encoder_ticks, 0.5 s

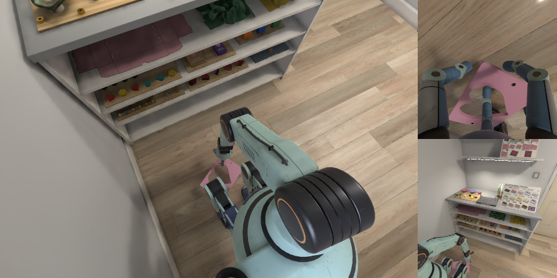R joints 6 110 55 18 4 127, 315 -47 110, -2 0 -100, -87 -49 1, 60, tips 0 -39 146, 34 20 146, -31 17 146. Torso joints 94. Base. Head -27 69. Camera 49 185 1314, 32 -16 -93, -45 -89 0
2114,3296,2668,2250,2097,3498,60,0,-39,146,34,20,146,-31,17,146,94,0,0,2048,1743,2829

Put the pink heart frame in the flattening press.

2116,3323,2626,2195,2125,3556,63,0,-39,146,34,20,146,-34,20,146,94,0,0,2048,1744,2829
